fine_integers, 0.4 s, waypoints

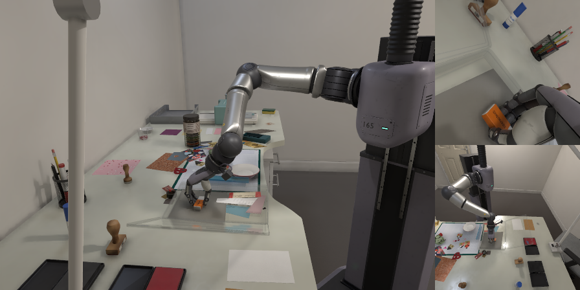R 516 -306 19, -1 0 -100, 72 -69 -1, 17, tips 13 24 104, 18 54 105, 3 53 105, -10 51 102. Camera 950 381 487, -56 -76 -34, -79 61 -4
51581,-30580,1915,-28868,-12297,64,1729,1344,2358,10435,1803,5387,10511,328,5306,10519,-1019,5138,10246

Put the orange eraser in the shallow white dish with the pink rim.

47644,-31633,8833,-27441,-15189,55,266,1414,3807,10045,1773,4537,10235,338,4988,10418,-982,4840,10148
